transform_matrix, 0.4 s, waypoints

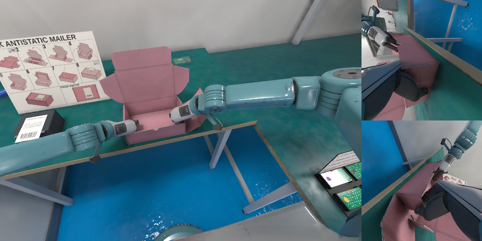R 543 -120 51, 57 -11 -82, 6 99 -10, 0, tips 15 38 123, 21 50 125, 5 51 124. L 572 101 24, 71 7 -70, -5 100 5, 4, tips 13 -37 123, 21 -55 123, 4 -56 124. Base. Head -14 52. Camera 143 -19 547, 60 -15 -78, -25 -97 0
right matrix: -0.823 0.059 0.566 0.543 -0.005 0.994 -0.112 -0.120 -0.569 -0.095 -0.817 0.051; gripper: 0.000; thumb: 0.015 0.038 0.123; index: 0.021 0.050 0.125; middle: 0.005 0.051 0.124
left matrix: -0.698 -0.054 0.714 0.572 -0.001 0.997 0.074 0.101 -0.716 0.051 -0.696 0.024; gripper: 0.004; thumb: 0.013 -0.037 0.123; index: 0.021 -0.055 0.123; middle: 0.004 -0.056 0.124
base: 0.000 0.000 0.000
head: -0.251 0.901

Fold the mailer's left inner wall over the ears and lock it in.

right matrix: -0.822 0.061 0.566 0.545 -0.006 0.993 -0.116 -0.120 -0.569 -0.099 -0.816 0.048; thumb: 0.021 0.069 0.107; index: 0.019 0.028 0.113; middle: 0.004 0.044 0.119
left matrix: -0.669 -0.052 0.741 0.572 0.009 0.997 0.078 0.098 -0.743 0.059 -0.666 0.036; gripper: 0.008; thumb: 0.012 -0.034 0.122; index: 0.020 -0.058 0.123; middle: 0.004 -0.058 0.124
